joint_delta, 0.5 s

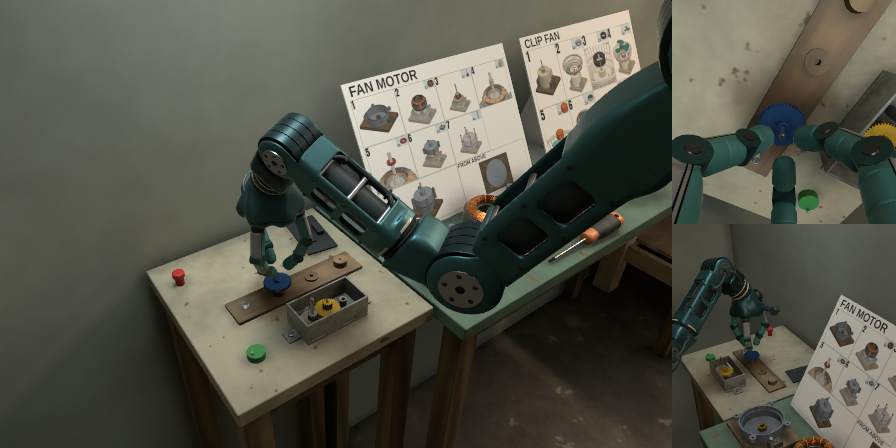R joints -22 24 99 -18 -87 -156, 527 146 71, 0 0 -100, -99 12 0, 18, tips 0 -18 152, 15 9 152, -15 9 152. Torso joints 704. Base. Camera -24 519 606, 61 -55 -57, -68 -74 -1

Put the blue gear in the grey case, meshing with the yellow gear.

R497488468492542521501t500500500i500500500m501499500 B500500500
